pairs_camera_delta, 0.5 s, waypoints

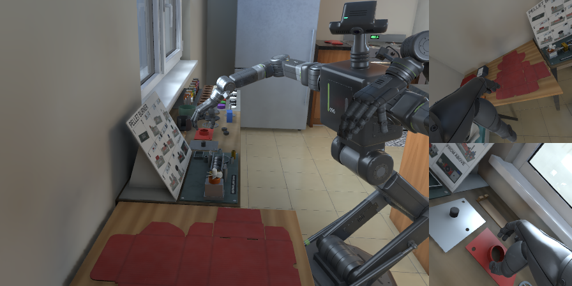R -49 -77 1816, -1 94 35, -98 6 -20, 57, tips 15 11 124, 23 83 125, 6 82 125, -10 40 66, -21 39 60. L 358 -30 918, -2 93 36, 96 -8 27, 96, tips 15 12 123, 21 -106 124, 4 -106 125, -13 -107 122, -28 -104 102. Base. Camera 630, 2 -93 -36

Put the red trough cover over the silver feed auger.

R: position x=-1 y=-3 z=+14 rotation rx=+0.2 ry=+0.0 rz=+0.0 grip=-1 thumb thumb_x=+0 thumb_y=+0 thumb_z=+0 index index_x=+0 index_y=+1 index_z=+0 middle middle_x=+0 middle_y=-1 middle_z=-1 ring ring_x=+0 ring_y=+0 ring_z=+0 little little_x=+0 little_y=-1 little_z=+0 | L: position x=+0 y=+1 z=-1 | base forward=+0 left=+0 turn_left=+0.0
